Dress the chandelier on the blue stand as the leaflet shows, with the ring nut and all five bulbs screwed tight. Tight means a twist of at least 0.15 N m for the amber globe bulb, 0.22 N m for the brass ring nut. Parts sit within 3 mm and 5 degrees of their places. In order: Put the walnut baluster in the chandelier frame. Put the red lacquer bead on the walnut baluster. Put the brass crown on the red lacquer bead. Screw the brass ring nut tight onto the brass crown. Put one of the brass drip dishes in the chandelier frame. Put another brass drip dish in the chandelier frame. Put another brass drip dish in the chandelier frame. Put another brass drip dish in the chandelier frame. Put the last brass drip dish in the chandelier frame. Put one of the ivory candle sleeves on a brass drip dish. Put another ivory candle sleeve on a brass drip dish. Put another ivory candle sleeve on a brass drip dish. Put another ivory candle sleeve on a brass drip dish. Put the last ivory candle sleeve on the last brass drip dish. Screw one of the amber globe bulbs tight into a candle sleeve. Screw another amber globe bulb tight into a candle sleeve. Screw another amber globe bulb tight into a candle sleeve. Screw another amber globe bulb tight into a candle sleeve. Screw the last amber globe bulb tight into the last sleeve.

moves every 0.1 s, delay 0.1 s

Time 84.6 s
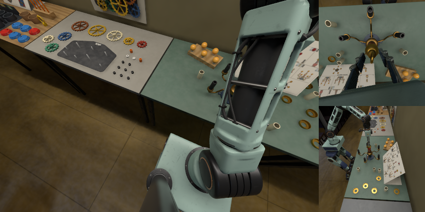C564 R616609352500600500402500518048e544519306

hold
hold
hold
hold
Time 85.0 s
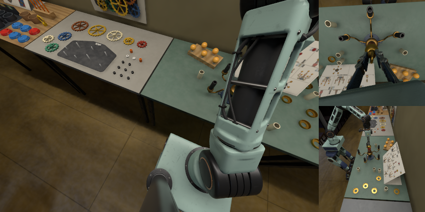C564 R616609352500600500402500518026e544519306

hold
R500500500500511500500
R500500500500532500500
R500500500500548500500
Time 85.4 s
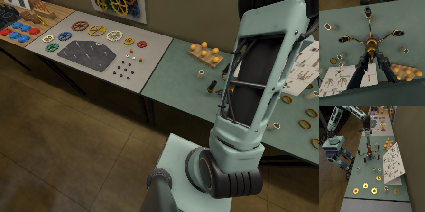C564 R616609352500600500404500529026e544519306

R501500500500553500500e489515515
R500500500500542500500
R500500500500522500500
hold
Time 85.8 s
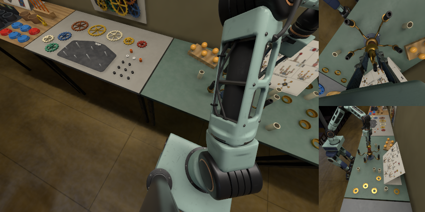C564 R616609352501600500441500580028e539524311

hold
hold
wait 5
R500500500500501501527
hold
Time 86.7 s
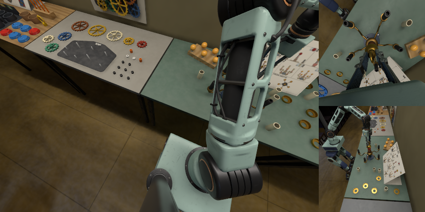C564 R616609352501600500442500582027e539525311

R500500500500500500500
hold
hold
hold
